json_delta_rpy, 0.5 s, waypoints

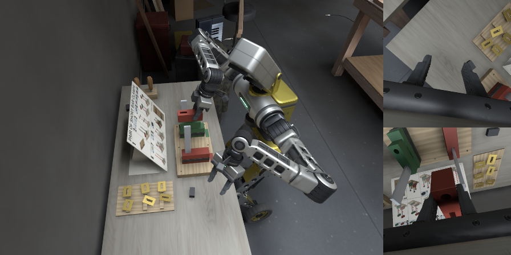R 366 31 319, 34 -7 -94, 20 98 0, 34. L 386 357 265, 40 14 -91, 34 -94 0, 57. Base. Camera 615 790 1102, -20 -65 -74, -95 30 -1

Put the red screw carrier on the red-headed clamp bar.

{"right": {"position": {"x": -5.4, "y": 33.2, "z": -12.1}, "rotation": {"roll": 0.3, "pitch": -0.6, "yaw": 0.0}, "grip": 0.00}, "left": {"position": {"x": -0.1, "y": -0.1, "z": 0.1}}, "base": {"forward": -0.1, "left": 0.0, "turn_left": 0.0}}
